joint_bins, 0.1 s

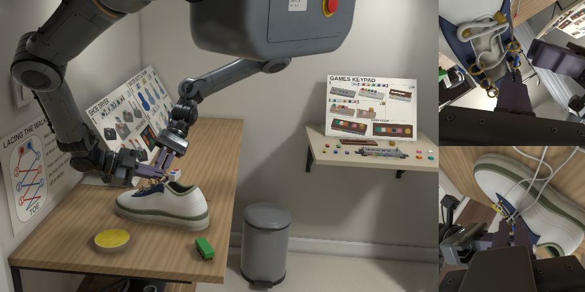R joints 45 22 -78 61 -57 16 140, 407 -13 120, -27 69 -67, -49 -70 -52, 13. L joints 57 20 -123 57 -9 63 -16, 362 23 135, -48 -82 -32, 48 -55 68, 2. Torso joints 645. Base. Camera -542 642 648, 68 -64 -36, -68 -73 3

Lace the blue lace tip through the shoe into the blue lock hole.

128 128 128 128 128 128 128 34 127 130 131 130 125 130 133 4 128 128 128 128
